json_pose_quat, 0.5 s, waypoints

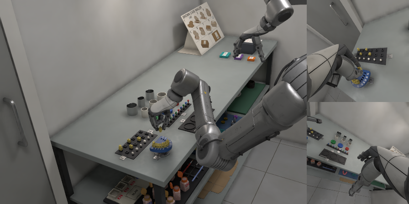R 515 -250 308, 0 0 -100, 100 0 0, 104, tips 9 -10 133, 25 112 135, 7 113 135, -11 113 131. L 673 148 100, 2 -1 -100, -59 -81 0, 3, tips 16 -37 134, 17 -63 135, 7 -48 69, -11 -46 61. Base. Camera -137 938 843, 64 -60 -48, -72 -69 -8
{"right": {"position": [0.515, -0.250, 0.308], "rotation": [0.001, -0.707, -0.707, 0.001], "gripper": 0.104, "thumb": [0.009, -0.010, 0.133], "index": [0.025, 0.112, 0.135], "middle": [0.007, 0.113, 0.135], "ring": [-0.011, 0.113, 0.131]}, "left": {"position": [0.673, 0.148, 0.100], "rotation": [0.000, 0.950, -0.311, 0.009], "gripper": 0.003, "thumb": [0.016, -0.037, 0.134], "index": [0.017, -0.063, 0.135], "middle": [0.007, -0.048, 0.069], "ring": [-0.011, -0.046, 0.061]}, "base": [0.000, 0.000, 0.000]}

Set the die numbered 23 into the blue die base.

{"right": {"rotation": [0.000, -0.707, -0.707, 0.001]}, "left": {"position": [0.637, 0.152, 0.075], "rotation": [0.001, 0.972, -0.234, 0.000], "gripper": 0.000, "thumb": [0.017, -0.043, 0.132], "index": [0.018, -0.056, 0.133], "middle": [0.007, -0.048, 0.070]}}
